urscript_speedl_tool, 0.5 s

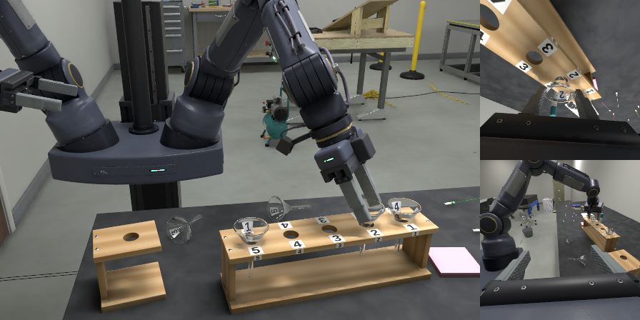R -343 219 822, 97 23 9, 10 -2 -99, 110. L 206 351 623, 44 86 -25, 49 0 87, 53. Camera 485, 0 40 92, 100 1 0

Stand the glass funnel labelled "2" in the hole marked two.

speedl(in_tool([0.000, 0.000, 0.000, 0.00, 0.00, 0.00]), a=5) # right
rq_move(0) # right
speedl(in_tool([0.006, 0.001, 0.011, 0.00, 0.00, 0.00]), a=5) # left
rq_move(92) # left
